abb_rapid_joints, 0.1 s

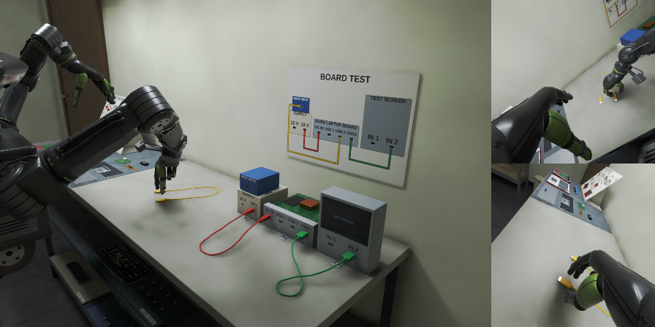R joints 123 19 -135 93 -22 31 139, 475 -4 60, -12 3 -99, 33 94 -1, 30, tips 15 24 124, 24 69 125, 6 69 125, -10 40 66, -21 39 59. L joints 142 41 -80 111 108 -104 73, 333 133 359, 0 0 -100, -100 0 0, 96, tips 15 12 123, 21 -106 124, 4 -106 125, -13 -107 122, -28 -104 102. Torso joints 327. Base. Camera -61 -1048 521, 63 71 -31, 75 -67 0
T_ROB_R: MoveAbsJ [123.4,18.7,-135.5,93.2,-21.7,30.7,139.1], vmax, fine, tool0;
T_ROB_R: g_MoveTo 30.4;
T_ROB_R: Set_thumb [15.0,23.8,124.1];
T_ROB_R: Set_index [23.8,69.2,125.4];
T_ROB_R: Set_middle [6.1,69.3,124.8];
T_ROB_R: Set_ring [-9.5,39.9,65.6];
T_ROB_R: Set_little [-21.5,38.6,59.2];
T_ROB_L: MoveAbsJ [141.7,41.1,-79.9,111.4,107.9,-104.0,73.4], vmax, fine, tool0;
T_ROB_L: g_MoveTo 96.0;
T_ROB_L: Set_thumb [15.0,12.0,123.1];
T_ROB_L: Set_index [21.1,-105.6,124.2];
T_ROB_L: Set_middle [4.0,-106.2,125.3];
T_ROB_L: Set_ring [-12.6,-106.9,121.5];
T_ROB_L: Set_little [-28.2,-104.4,102.2];
Set_torso [326.6];
Set_base [0.0,0.0,0.0];

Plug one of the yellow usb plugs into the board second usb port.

T_ROB_R: MoveAbsJ [123.5,18.0,-136.0,93.2,-21.8,29.9,139.6], vmax, fine, tool0;
T_ROB_R: g_MoveTo 30.3;
T_ROB_R: Set_thumb [14.9,23.9,124.1];
T_ROB_R: Set_index [23.3,69.4,125.4];
T_ROB_R: Set_middle [6.3,69.9,125.2];
T_ROB_R: Set_little [-21.3,38.7,59.1];
T_ROB_L: MoveAbsJ [141.7,41.2,-79.9,111.4,107.9,-104.0,73.4], vmax, fine, tool0;
